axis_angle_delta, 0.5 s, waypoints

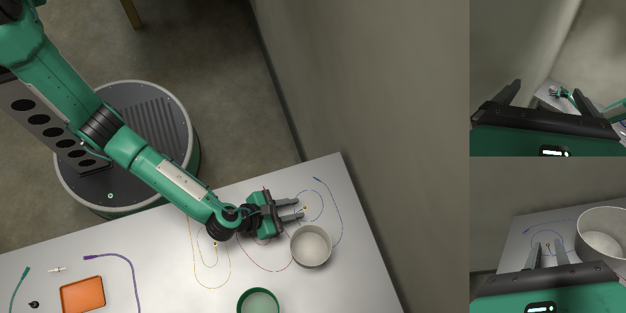R 520 -602 36, 86 3 -51, 3 -100 0, 28. L 545 89 535, 28 -95 -10, -93 -29 21, 110. Camera 399 -894 1246, 1 37 -93, 96 -27 -10

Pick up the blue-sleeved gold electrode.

right position: 1.1 0.1 -2.5; rotation: 0.08 0.12 0.99 0.9; gripper: 1.6
left position: 0.0 0.0 0.0; rotation: -0.68 -0.73 0.05 0.1
